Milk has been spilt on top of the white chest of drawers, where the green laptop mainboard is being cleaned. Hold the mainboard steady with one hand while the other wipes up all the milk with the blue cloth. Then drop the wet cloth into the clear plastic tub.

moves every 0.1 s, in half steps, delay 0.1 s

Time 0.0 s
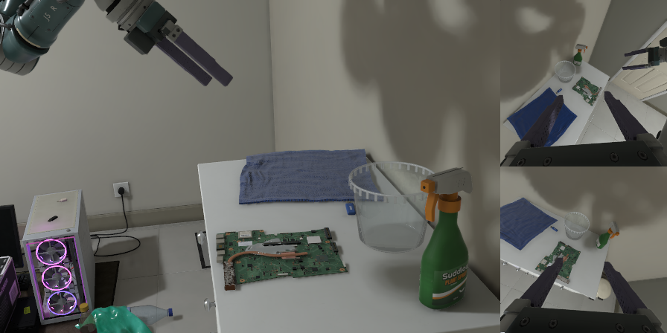C522 R487551463567572515540481411080e405535478 L495514557532570437429474435080e449508628

hold
R500502500 L500502500
R500510500e500510500 L500510500e500510500
R500522500e500522500 L500522500e500522500
R500534500e500534500 L500534500e500534500
R500542500e500542500 L500542500e500542500
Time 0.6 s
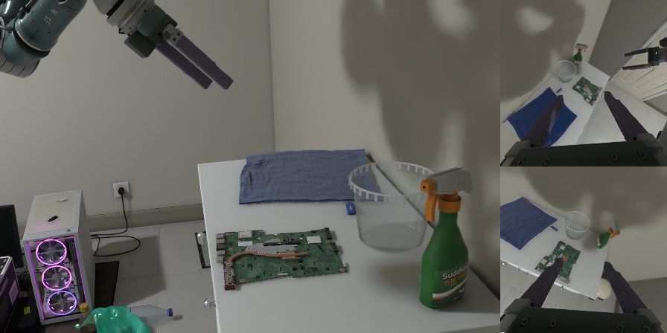C522 R487554463567572515540481411080e405539479 L495517557532570437429474435080e448512628

R500550500e498546502 L500550500e498548500
R500556500e497548507 L500556500e496552501
R500552500e499546504 L500552500e496550501
R500548500e498546502 L500548500e498546500
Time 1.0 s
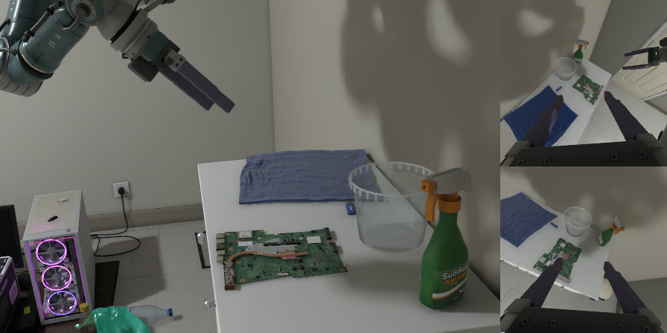C522 R487565463567572515540481411080e405548479 L495528557532570436429474435080e448521628

R500544500e500546500 L500546500e500544500
R500546500e500546500 L500546500e500546500
R500544500e500546498 L500544500e500546500
R500546500e500546500 L500544500e500546500
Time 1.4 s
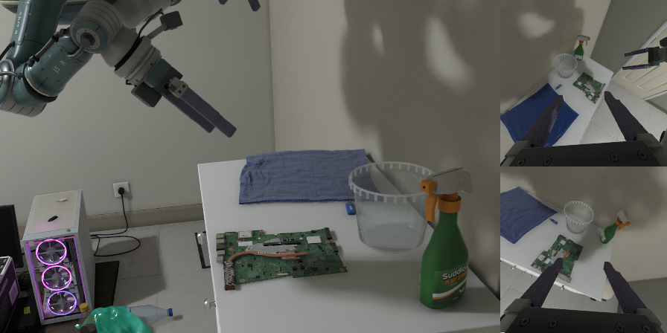C522 R487573463567572515540481411080e405557479 L495536557532570437429474435080e448530628

R500544500e500546500 L500544500e500544500
R500544500e500546500 L500544500e500544500
R500544500e500544500 L500546500e500544500
R500544500e500544500 L500544500e500544500
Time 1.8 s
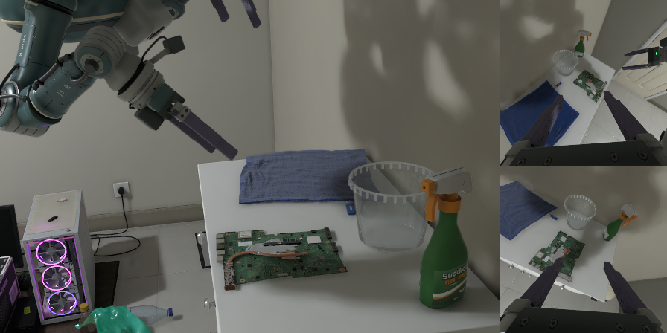C522 R487581463567572515540481411080e405565479 L495544557532570436429474435080e448539628

R500544500e500544498 L500542500e500544500
R500544500e500546498 L500542500e502544500
R500546500e500548498 L500546500e500546500
R500548500e500548500 L500548500e500548500
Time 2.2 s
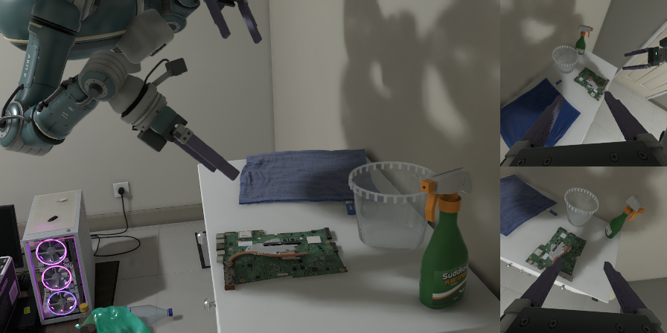C522 R487590463567572515540481411080e405574479 L495553557532570436429474435080e448547628

R500548500e500548502 L500550500e500548500
R500548500e500548500 L500548500e500548500
R500546500e500548500 L500546500e500548500
R500546500e500546498 L500546500e500546500
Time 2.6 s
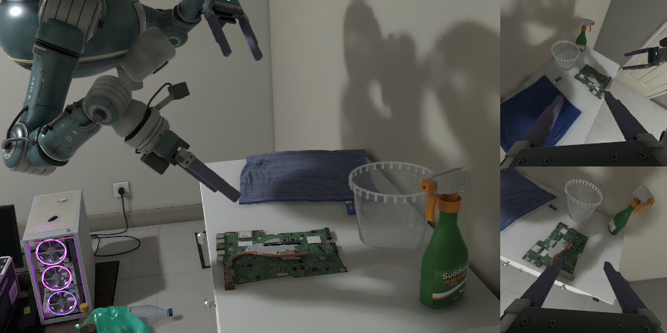C522 R487600463567572515540481411080e405583479 L495563557532570437429474435080e448557628

R500544500e500546498 L500544500e500546500
R500538500e501546496 L500538500e504542499
R500528500e503540493 L500528500e506534499
R500516500e501524496 L500516500e504520499
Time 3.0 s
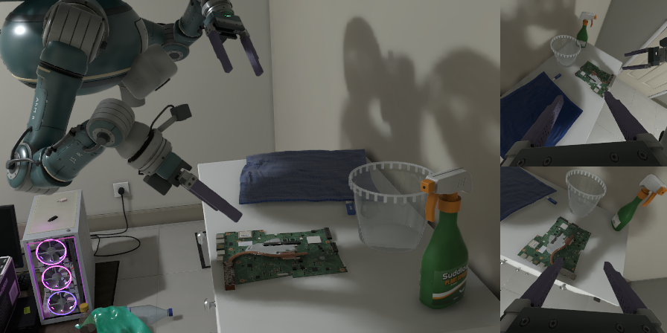C522 R487607463567572515540481411080e405592479 L495570557532570436429474435080e449565628

L500506500
hold
hold
hold
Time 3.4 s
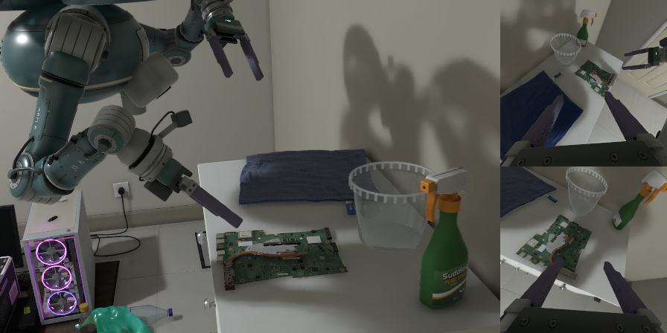C522 R487608463567572515540481411080e405593478 L495571557532570436429474435080e449565628

R511502514 L498506502
R525502532500496502500 L494514503502502500500
R548500556501494504500 L491522506502504498500
R563500573501492504500 L489528508504506497495
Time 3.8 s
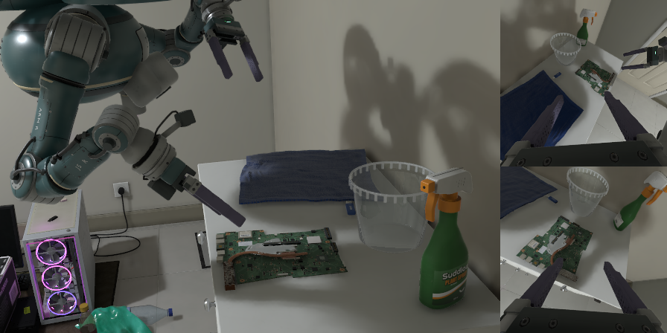C522 R490609467566573516542481411080e409594478 L495573558532571437428474435080e447567629

R572500588501492504500 L486536511503506495500
R574502596501490504500 L482544514505506495492
R571502600501490506500 L478550514505508495500
R565504605501490506500 L477554517506510497491
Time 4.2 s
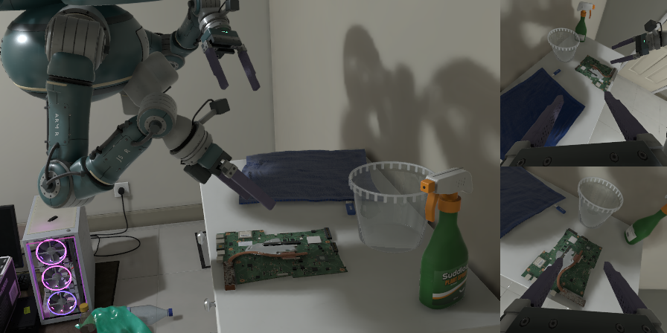C522 R504609484563575520547483414080e424597480 L492580560532571437425478438073e442571632

R556506609503490506500 L477556517505510495500
R549508613503488506500 L477556517507510495497
R539508619503486506500 L477558517507510495500
R532510622501486506500 L477556517505508495497
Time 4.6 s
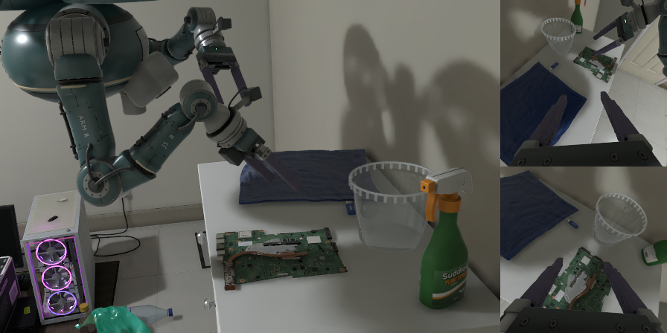C522 R515610504558577525554486417080e437597488 L487591563530572438420483442066e434574635

R522512624501486506500e539498574 L477558517505508495500
R518514625503488507500e531496588 L477556517507510495497
R516514625503488507500e523490595 L477556517507510495500
R514514624503486507500e520482592 L477556517505510495497
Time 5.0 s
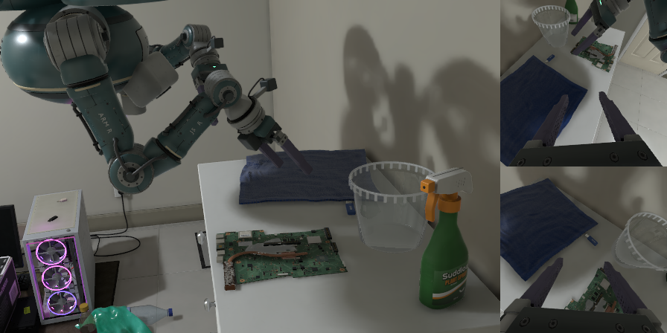C522 R519613528552580530561489422080e444596503 L483602566529574439416489446060e426577638

R514512624503486506500e521478577 L475558517505508495500
R514512624501486506500e525474564 L477558517507508495497
R516514623501488506500e529470555 L477556517507510495500
R516518623503488506500e535466546 L477556517507510495500
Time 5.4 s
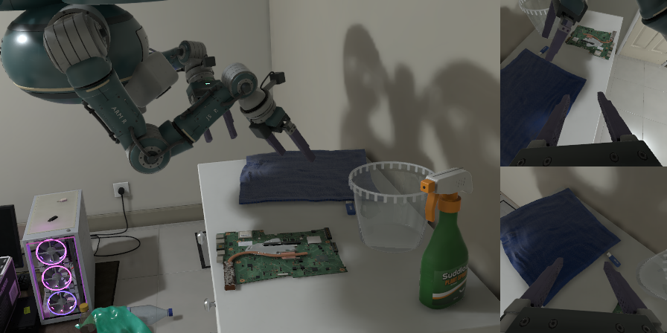C522 R522615552546582535568493427080e449591517 L478613569528575440413494451054e418578640

R517528617503488507500e539464535 L479552516505508495500
R518538604503486507500e545462524 L480546514505508495496
R521550586503488506500e544462518 L484538511504506497500
R521558565503490506500e543462512 L485532509504506497500
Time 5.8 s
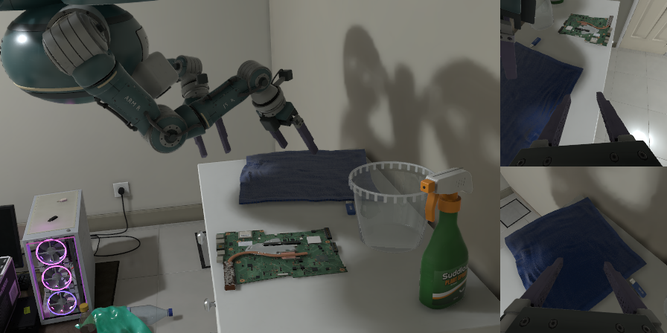C522 R526622575538583540575497434080e457584523 L474623573527576441410499457050e413578641

R516556542503492506500 L491524506
R513544524503494504500 L495516505
R506526511 L498508502
R503512504
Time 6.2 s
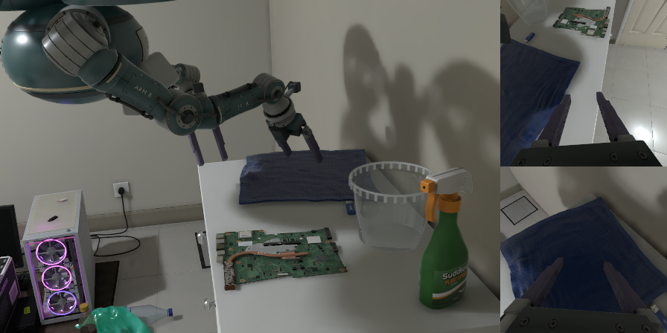C522 R529631582534584542578499438080e462578525 L473627574527576441409500458050e412578641

hold
hold
hold
R500500498
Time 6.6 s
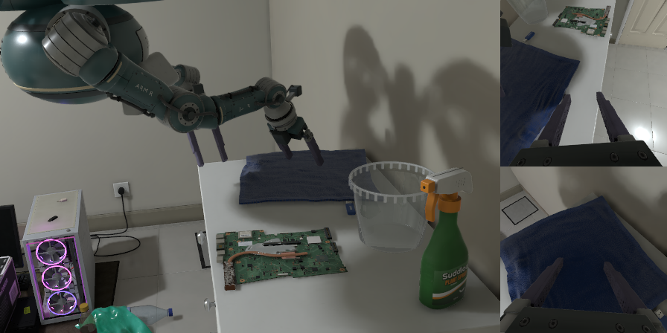C522 R529631582534584542578500438080e462578525 L473627574527576441409500458050e412578641

R500502498
R500512500
R500526500
R500536500
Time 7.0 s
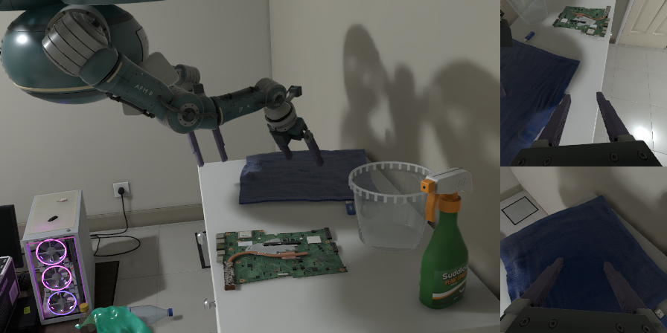C522 R529633582534584542578500438080e462578525 L473627574527576441409500458050e412578641

R500542500
R500536500
R500526500
R500518500
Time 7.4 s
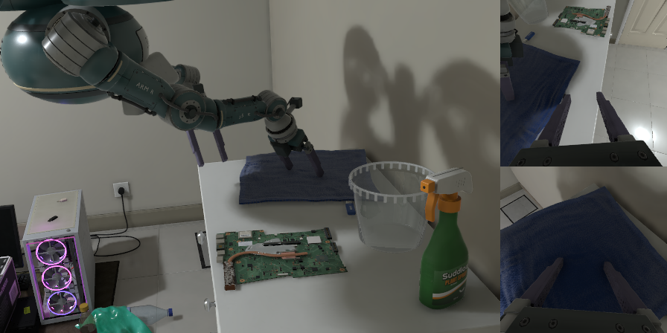C522 R529639582534584543578500438080e464577526 L473627574527576441409500458050e412578641

R500518498
R497520496 L498500500
hold
hold
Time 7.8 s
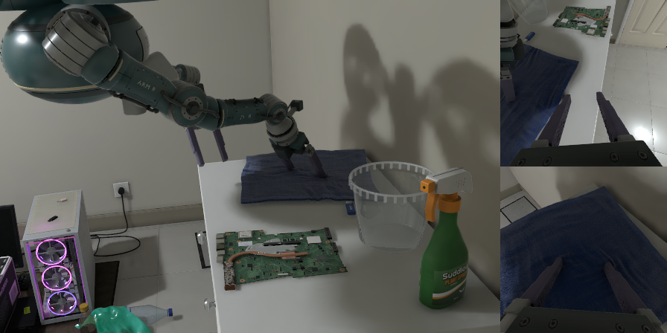C522 R530640582535583543578500438080e464575526 L473627574527576441409500458050e411578641

hold
R491516494
R491512494496500503490
R491512494496500503490
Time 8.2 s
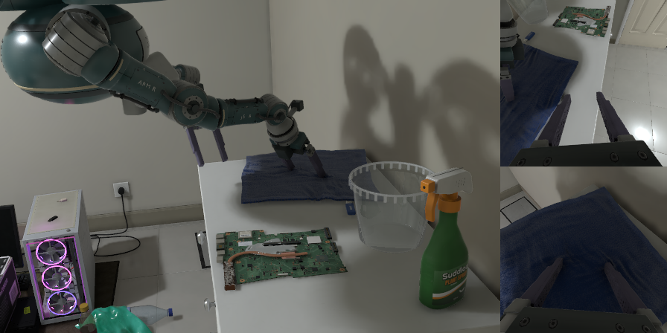C522 R530640582535583544578500438080e464576526 L473627574527576441409500458050e411578641

R491512494496500503490
R491512494498500502490
R493512495498500502490
R493512495498500502490
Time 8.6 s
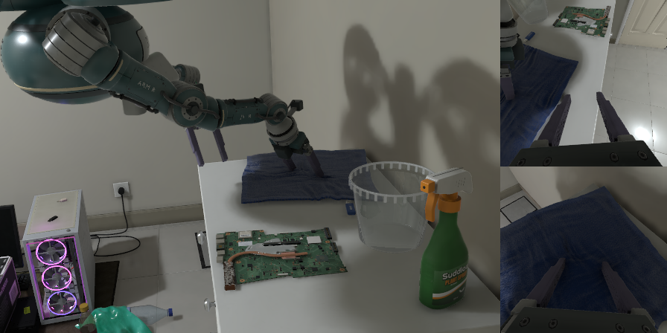C522 R530640582535583543578500438069e464576526 L473627574527576441409500458050e411578641

R493512495496500503490
R493512495496500503490
R493512495498500502490
R493512495498500502490
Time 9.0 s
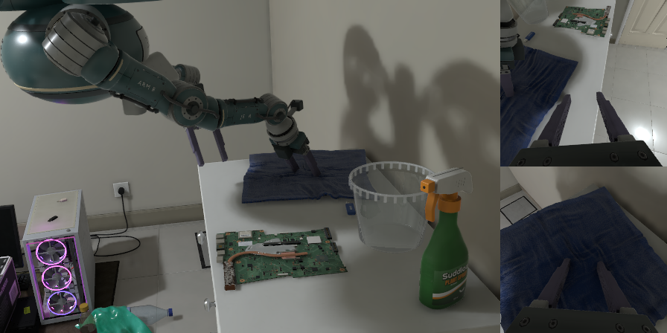C522 R530640582535583543578499438047e464576526 L473627574527576441409500458050e411578641

R493512495498500502490
R491512496497500505490
R491512496499500504490
R491512496498500502490
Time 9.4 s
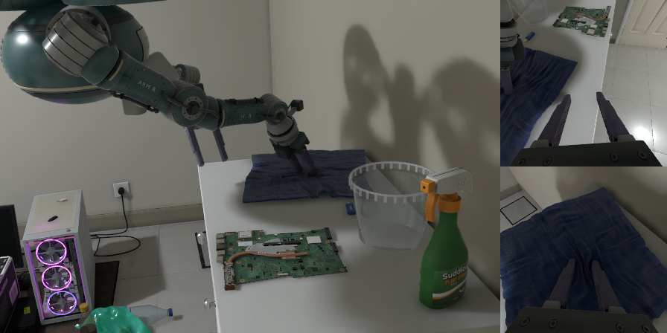C522 R530640582535583543578500438028e465575526 L473627574527576441409500458050e411578641

R493512493498500502490
R491512496496500503490
R493512495496500503492
R491512496498500502493
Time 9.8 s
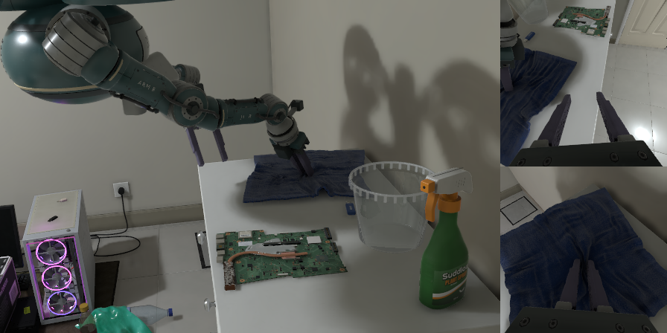C522 R530640582535583543578499438010e464575526 L473627574527576441409500458050e411578641

R491512496498500502495
hold
R493510495
R492496491499498504500
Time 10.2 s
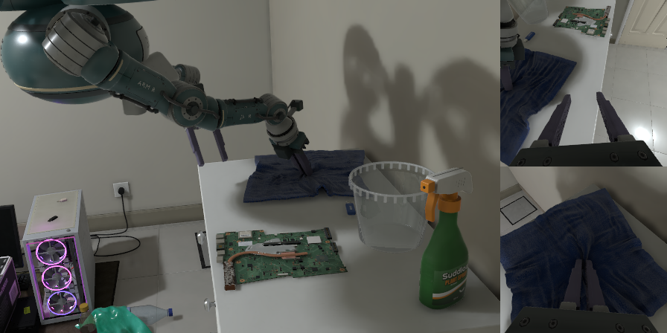C522 R530640582535583543578499438007e464576526 L473627574527576441409500458050e411578641

R491476487
R493440483500496500500
R496410480502496498500
R495394476502494498500e496516478
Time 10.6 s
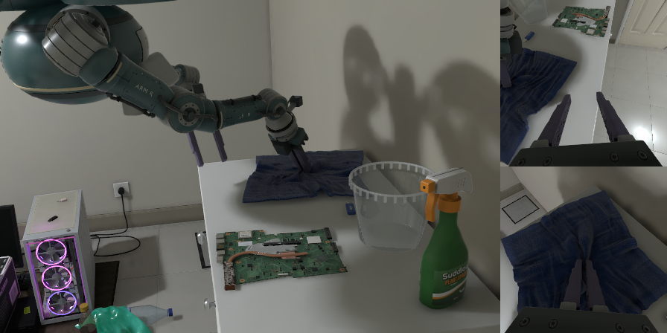C522 R528630580534583544580500439006e461581523 L472627574527576441409500458050e412578641

R494388471502494500500
R492390459502492500500
R490394447502492500500
R487404433502492498500
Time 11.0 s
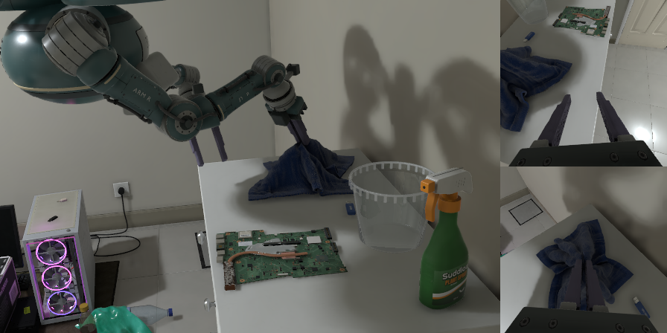C522 R527612573533582546582500442006e463581519 L473627574527576441409500458050e411578641

R485412421504492497500
R483424412504490497500
R480432406502490500500e519500449 L502500498
R479442402502492500500 L505500485
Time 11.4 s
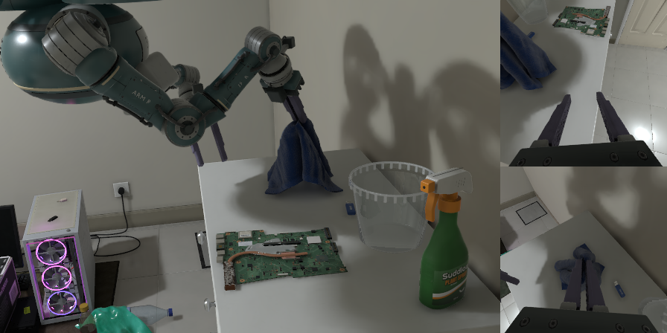C522 R524594556532581550585499447006e465582512 L473627574527576441409500458050e412578641

R478452396500494500500e520496427 L510498467502502500500
R475466395496498503500e520492396 L517496440
R475478395493502507500e517484377 L523492418
R472488397492506510500e503480379 L528492403
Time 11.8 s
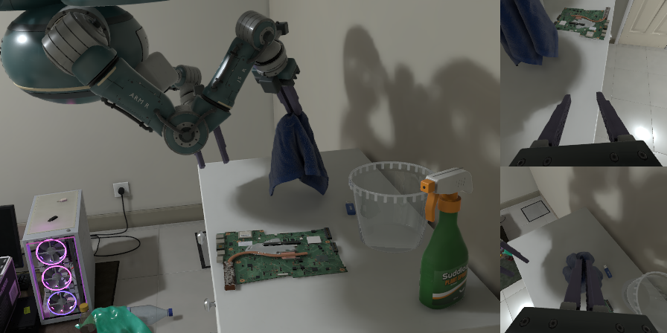C522 R520587539531581550586499449006e468581494 L475626566526577442409500459050e418584635

R471496396492508510500e491480390 L529490397
R470502398492508510500e479482400 L530490392502500502500
R471504396492506510500e471480406 L530490390
R472502397492506510500e465472405 L531490390
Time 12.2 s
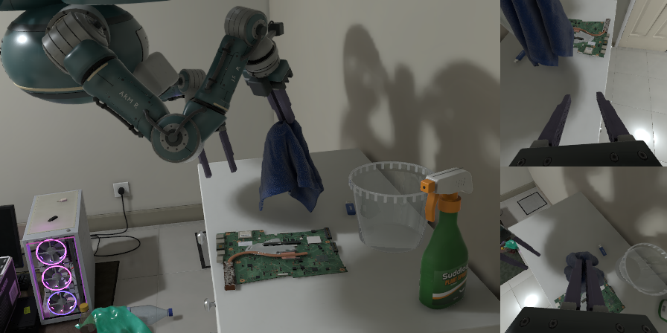C522 R514586519528585544583501444006e465577474 L480624546526578442409500459050e430590618

R472504397492506510500e456462401 L530492392
R470502400492508510500e449456404 L530492392
R473502405491508508500e445454415 L530496392502498500500
R479502425493506505500e453458436 L529508399
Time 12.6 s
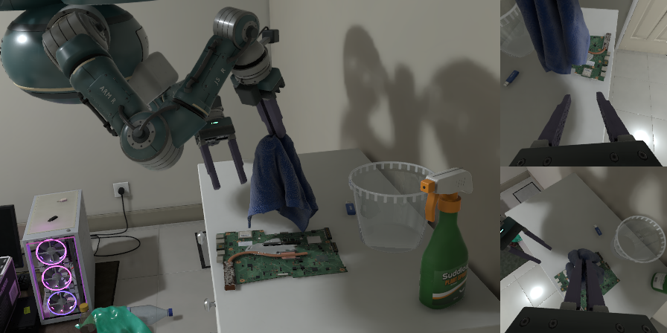C522 R509587500525589538580503440006e456570456 L486623525526578443409500459050e439589599

R486502448495504505500e465466456 L527520411
R492502471e481478475 L525532428500500500500e522476437
L519540443e526472454
L517540462e523474469
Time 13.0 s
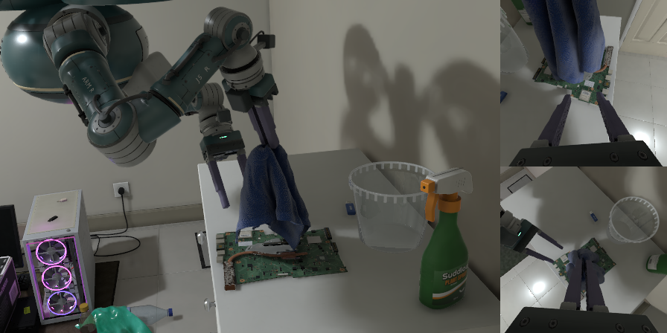C522 R506587490524591535579503438006e451565450 L491627508526579444409500459050e444584586

L512534477e512484477
L506520489
L504510497500500500500
hold
